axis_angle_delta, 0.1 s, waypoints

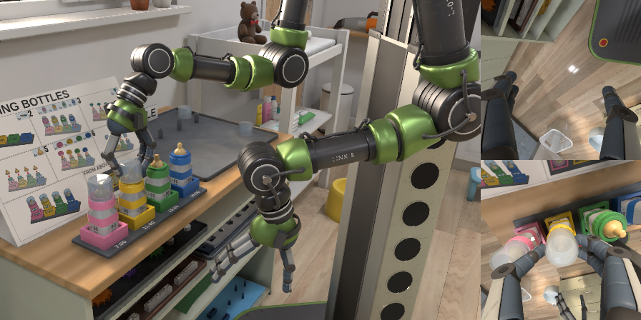R 490 -37 147, 0 0 -100, -77 -63 0, 40, tips 0 -29 145, 12 28 146, -12 28 146. L 257 219 23, 30 0 -95, -95 0 -30, 126, tips 0 75 145, 12 -74 147, -12 -74 147. Base. Camera 429 911 592, -18 -89 -41, -98 17 5

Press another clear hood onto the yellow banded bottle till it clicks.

right position: -0.3 0.0 -1.2; rotation: 0.18 0.81 0.55 0.6; gripper: 2.6; thumb: 0.0 2.4 -0.8; index: 0.0 -2.0 -0.6; middle: 0.0 -2.2 -0.6
left position: 0.1 -0.1 0.0; rotation: -0.66 -0.27 0.70 0.4
base: 0.0 0.0 0.0
